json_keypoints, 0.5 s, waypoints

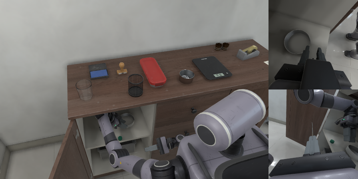R 344 214 504, 3 99 -11, 88 2 48, 0. L 554 304 507, 8 -63 -77, -99 -11 -1, 28. Camera -243 441 1556, 71 -18 -68, -25 -97 0
{"right": {"points": [339.8, 94.9, 516.5, 335.0, 214.0, 498.9, 352.6, 214.4, 508.5]}, "left": {"points": [544.9, 380.2, 599.7, 530.3, 301.5, 507.2, 578.0, 306.6, 507.8]}}

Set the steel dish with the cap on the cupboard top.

{"right": {"points": [339.7, 95.0, 516.5, 334.7, 214.0, 498.8, 352.5, 214.5, 508.5]}, "left": {"points": [560.0, 368.8, 602.9, 546.2, 292.4, 508.2, 593.8, 298.8, 508.3]}}
